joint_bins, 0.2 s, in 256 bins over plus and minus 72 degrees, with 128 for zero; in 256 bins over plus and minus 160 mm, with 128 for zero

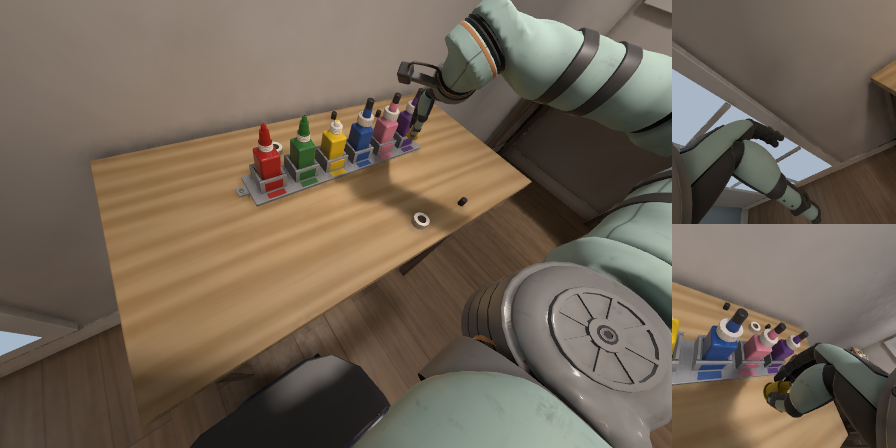R joints 104 117 -78 127 -139 102 -127, 460 -451 148, 0 -1 -100, 66 -75 1, 13, tips 13 27 104, 18 52 105, 4 53 105. L joints 117 115 -61 120 131 -112 87, 442 387 284, 0 0 -100, -95 -30 0, 81, tips 13 10 103, 18 -89 104, 3 -90 105. Torso joints 119. Base. Camera 215 -47 406, 38 -41 -83, -53 -83 17

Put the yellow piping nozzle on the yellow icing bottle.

130 117 133 123 131 129 120 0 128 128 128 128 128 128 128 128 128 128 128 128 128 128 128 128 255 128 128 128 128 128 128 128 128 128 128 128 128 128
